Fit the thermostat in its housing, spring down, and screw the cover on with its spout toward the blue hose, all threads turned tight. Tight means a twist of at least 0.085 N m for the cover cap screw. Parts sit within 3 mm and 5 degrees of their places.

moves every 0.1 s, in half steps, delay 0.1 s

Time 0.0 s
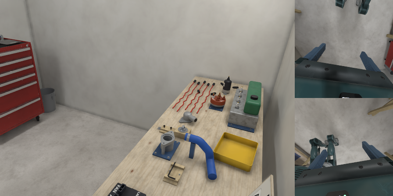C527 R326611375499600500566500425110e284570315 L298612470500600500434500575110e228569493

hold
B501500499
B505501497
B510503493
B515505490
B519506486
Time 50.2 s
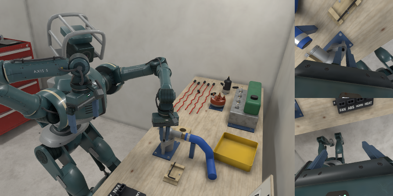C527 R450611414500600500459500409110e378564396 L525655454500600500403500477015e522592529

L500498500500380500500
L500498500500382500500e488476495
L500500500499380501500
L500500500499382501500
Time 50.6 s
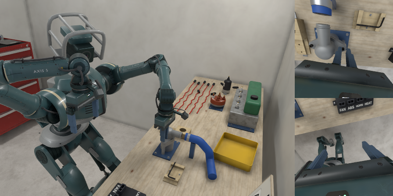C527 R450611414500600500459500409110e378564396 L525655454500600500466500406015e519587528

L499504501500382500500
L500506503500380500500e485474492
L500508503500382500500
L502508504500382500500
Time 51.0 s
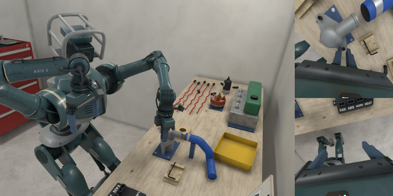C527 R450611414500600500459500409110e378564396 L525656455500600500550500413015e516582527

L501508501500382500500
L500504500500390500500
L500502500499430499500
L500500500500476500500
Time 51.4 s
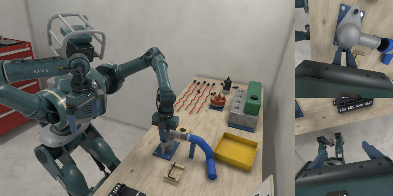C527 R450611414500600500459500409110e378564396 L525657455500600500594500466015e514579525

hold
hold
L500500500500500500485
hold
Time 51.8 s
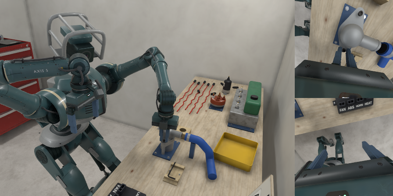C527 R450611414500600500459500409110e378564396 L525657455500600501595500470015e513579525

hold
hold
L499500501500508500500
L499500501500548500500
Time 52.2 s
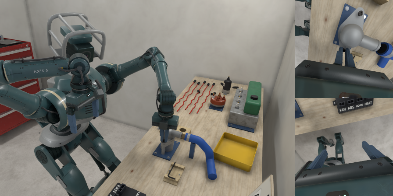C527 R450611414500600500459500409110e378564396 L525657455500600500595500470009e513579525

L499502501500592500500
L500502500500614500500
L500502500500616500500
L500502500500618500500
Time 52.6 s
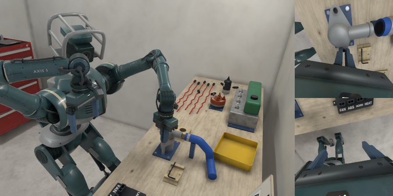C527 R450611414500600500459500409110e378564396 L525657455500600500547500412009e517584527

L500502500500616500500
L500502500500618500500e510518504
L500502500501618499500
L500502500501618499500
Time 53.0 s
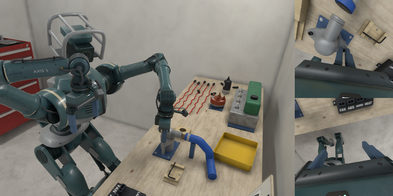C527 R450611414500600500459500409110e378564396 L525657455500600500474500403009e519587528

L500502500500618500500
L500502500500618500500
L500502500500616500500
L500502500501618499500
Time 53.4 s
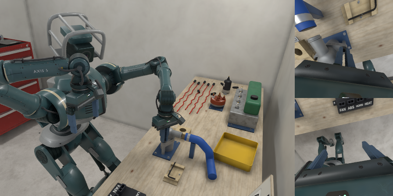C527 R450611414500600500459500409110e378564396 L525657455500600500406500467009e522593530

L500502500501620499500
L500502500501618501500
L500502500501618501500
L500502500500616500500e504514501
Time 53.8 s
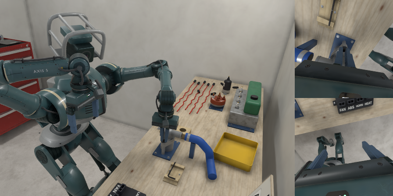C527 R450611414500600500459500409110e378564396 L525657455500600500409500541009e523596530

L500502500500618500500
L500502500501618499500
L500502500501618499500
L499502501501618501500
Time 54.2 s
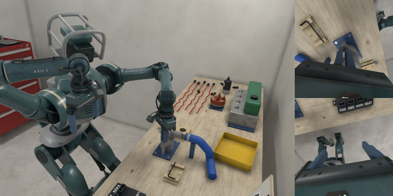C527 R450611414500600500459500409110e378564396 L525657455501600500472500596009e524599530

L499502501501620501500
L499502501503616500500e501508499
L499502501501618499500
L499502501501618499500
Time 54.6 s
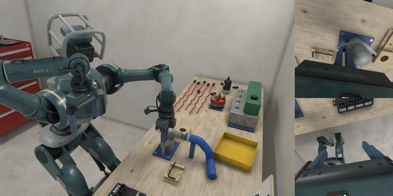C527 R450611414500600500459500409110e378564396 L525657455500600500563500577009e525603530

L499502501503610500500
L499502501503568500500
L499502501501526501500
hold
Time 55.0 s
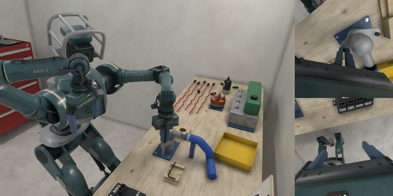C527 R450611414500600500459500409110e378564396 L525657455500600500594500535009e525604530

hold
L499502501500500500510
L499502501500500500506
hold
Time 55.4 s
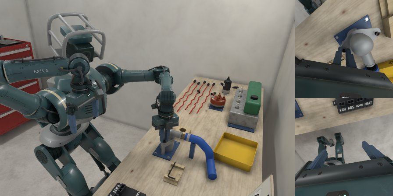C527 R450611414500600500459500409110e378564396 L525658455500600500594500534018e525605530

hold
L500498500500492500500
L500494497500452500500
L498488496500408500500e494478495
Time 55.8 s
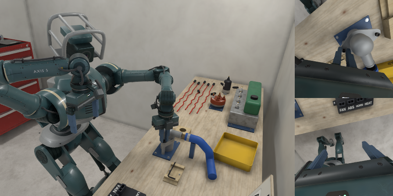C527 R450611414500600500459500409110e378564396 L525657455500600500588500548015e525604530

L498488496500386500500
L500492497500380500500
L500498497499382501500
L500500500499382501500
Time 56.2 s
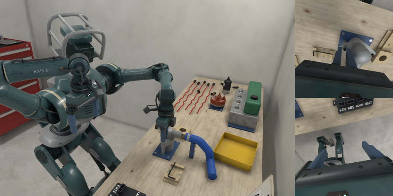C527 R450611414500600500459500409110e378564396 L525656454500600500523500597015e524600529

L500500500500382500500
L500498500500382500500e494480500
L500500500500382500500
L500500500500382500500
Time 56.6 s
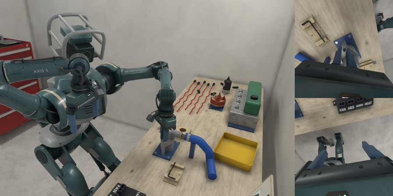C527 R450611414500600500459500409110e378564396 L525655454500600500450500586015e524598529

L500500500499382501500
L500500500499382499500
L500500500499380499500e493478499
L499500499500382500500
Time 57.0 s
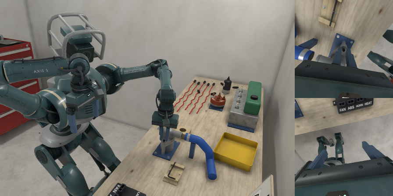C527 R450611414500600500459500409110e378564396 L525656454500600500400500507015e522594529

L499500499499382501500
L500500500499382501500e491478498
L500500500500382500500
L500498500500382500500
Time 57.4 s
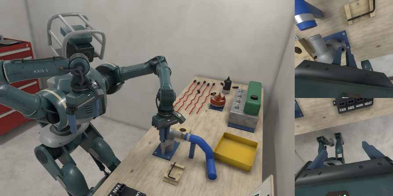C527 R450611414500600500459500409110e378564396 L525656454500600500430500428015e520589528

L500500500500382500500
L500500500500382500500
L500502500500384500500e484474494
L502506504499384499500
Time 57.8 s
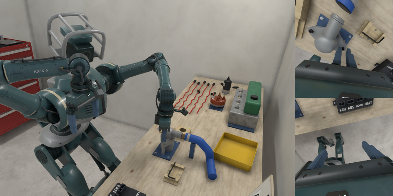C527 R450611414500600500459500409110e378564396 L525656454500600500509500400015e518585527

L502508504500382500500
L502508504499380501500
L501506501500382500500
L499504501500392500500
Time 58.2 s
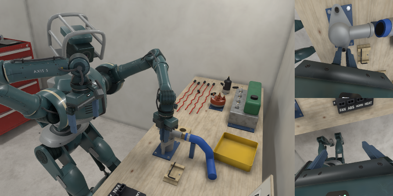C527 R450611414500600500459500409110e378564396 L525657455500600500582500443015e515580526

L499502499500432500500
L500502500500474500500
hold
L500500500500500500500
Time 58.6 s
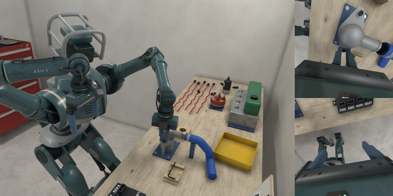C527 R450611414500600500459500409110e378564396 L525658455500600500595500470015e513578525

hold
L500500500500500500485
hold
hold
hold
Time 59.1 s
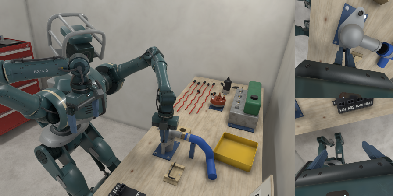C527 R450611414500600500459500409110e378564396 L525658455500600500596500470008e513578525

L499500501500508500500
L499500501500548500500
L499500501500592500500
L499500501501612501500
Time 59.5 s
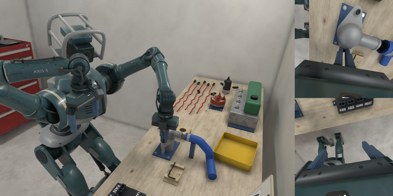C527 R450611414500600500459500409110e378564396 L525658455500600500586500449008e515581526

L500500500501618501500e515522508
L500500500500618500500
L500500500500618500500
L500500500501618499500
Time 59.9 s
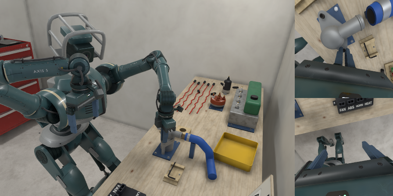C527 R450611414500600500459500409110e378564396 L525658455500600500528500404008e517584527

L500500500501616499500
L500500500500616500500
L500500500500618500500
L500502500500618500500
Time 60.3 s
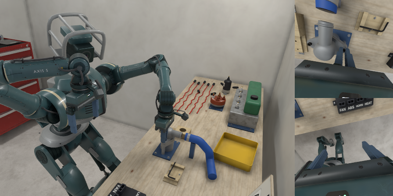C527 R450611414500600500459500409110e378564396 L525658455500600500445500416008e520589529

L500502500500618500500
L500502500500618500500e506514502
L500502500500620500500
L500502500501618499500
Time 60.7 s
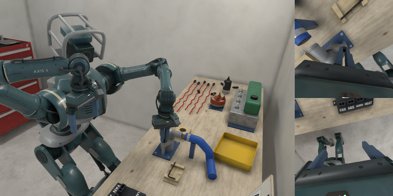C527 R450611414500600500459500409110e378564396 L525658455500600500400500498008e523594530

L499502499501618499500
L499502499501618501500
L499502499501620501500
L499502499500620500500
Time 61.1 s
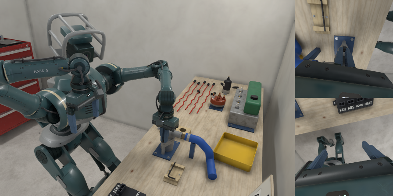C527 R450611414500600500459500409110e378564396 L525658455500600500434500575008e524599530

L499502499500618500500
L499502501501618501500e503510500
L499502501500616500500
L499502501501618499500
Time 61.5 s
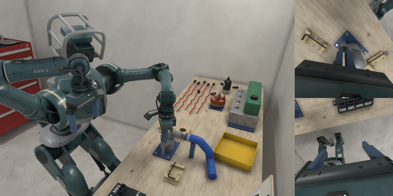C527 R450611414500600500459500409110e378564396 L525658455500600500504500600008e525601530

L499502501503618500500
L499502501503618500500
L499502501503610500500
L499502501501568501500
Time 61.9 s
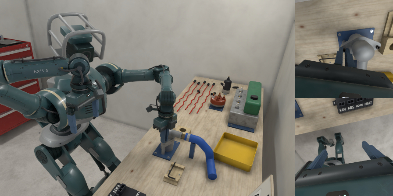C527 R450611414500600500459500409110e378564396 L525658455500600500579500562008e525603530

L499502501500526500500
hold
hold
L500502503503498500510
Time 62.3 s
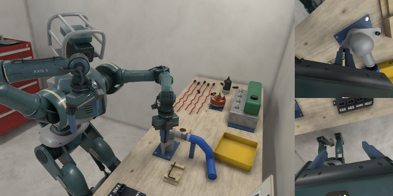C527 R450611414500600500459500409110e378564396 L525658455500600499594500535008e525605530

L500502503503498500506
L500500500500492500500
L498492496500452500500
L497486495500408500500e494480495
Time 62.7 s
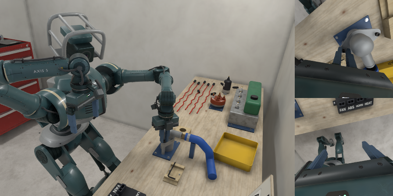C527 R450611414500600500459500409110e378564396 L525658455500600500591500541014e525604530

L498488496500386500500e494478495
L499494499499382501500e496482499
L500496500497382500500
L500498500500382500500
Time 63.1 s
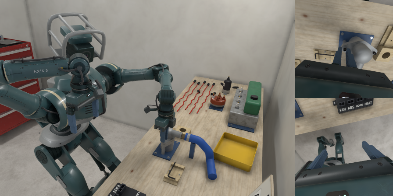C527 R450611414500600500459500409110e378564396 L525656454500600500543500590014e524601529

L500500500500382500500
L500502500500380500500
L500500500499382501500e494480500
L501498499499384501500
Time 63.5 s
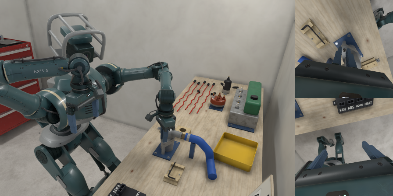C527 R450611414500600500459500409110e378564396 L525656454500600500459500591014e524598529

L499498499499382499500
L499500499500382500500
L500500500500384500500
L500500500500382500500
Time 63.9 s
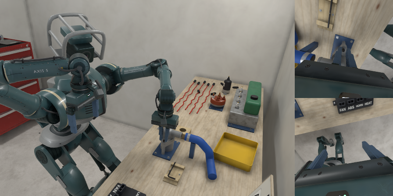C527 R450611414500600500459500409110e378564396 L525656454500600500402500518014e522594529

L500500500500382500500e491476498
L500500500500382500500
L500500500499382499500
L500500500499382499500
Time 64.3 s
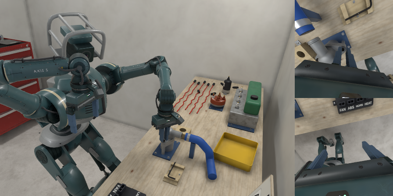C527 R450611414500600500459500409110e378564396 L525656454500600501423500437014e520589528

L500500500499382501500e487476494
L500500500499382501500
L501502501500384500500
L500506503500382500500
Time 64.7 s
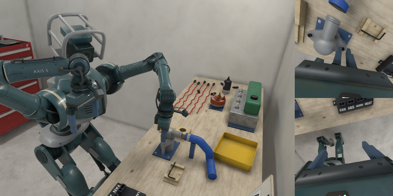C527 R450611414500600500459500409110e378564396 L525656454500600500488500401014e518585527

L500508503500382500500
L500508503500382500500
L500506503499382501500e481474488
L501506501499392501500
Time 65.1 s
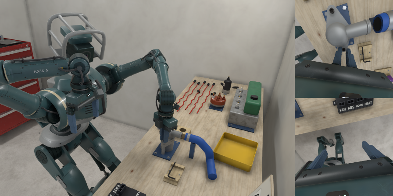C527 R450611414500600500459500409110e378564396 L525658455500600500575500434014e514580525

L500502500500432500500
L500500500500474500500
hold
hold
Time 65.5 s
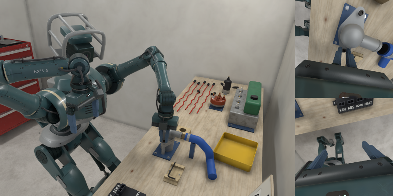C527 R450611414500600500459500409110e378564396 L525658455500600500595500470014e512578524

L500500500500502500486
hold
L500500500500500500500
hold
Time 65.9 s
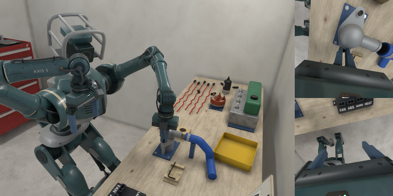C527 R450611414500600500459500409110e378564396 L525658455500600500595500470009e513578524

L500500500500508500500
L500500500500548500500
L500500500500590500500
L500502500501612499500
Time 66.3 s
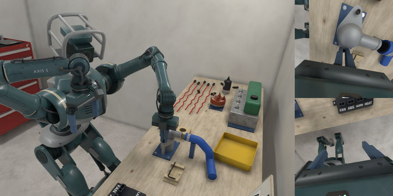C527 R450611414500600500459500409110e378564396 L525658455500600500590500456009e513579525

L500502500501616499500
L500502500500616500500
L500502500500618500500
L500502500500618500500
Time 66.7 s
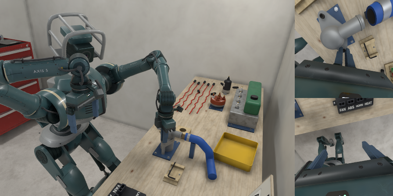C527 R450611414500600500459500409110e378564396 L525658455500600500517500402009e518585527

L500502500500618500500
L500502500500618500500
L500502500501616499500
L500502500501618499500e507516501
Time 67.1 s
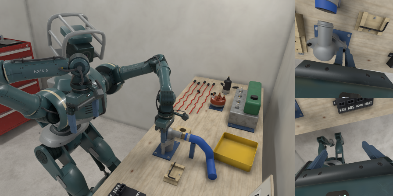C527 R450611414500600500459500409110e378564396 L525658455500600500445500416009e521590529

L500502500501618501500
L500502500501618501500
L500502500500618500500
L500502500500618500500
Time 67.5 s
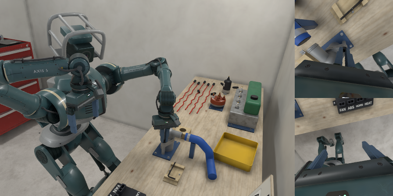C527 R450611414500600500459500409110e378564396 L525658455500600500401500487009e522594529

L500502500500618500500
L500502500500616500500
L499502499501616499500e503510500
L499502499501618499500
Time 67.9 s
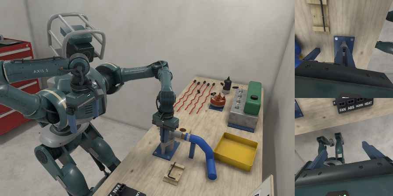C527 R450611414500600500459500409110e378564396 L525658455500600500426500567009e524598530

L500502500500618500500
L500502500501618501500
L499502501501616501500
L499502501500616500500
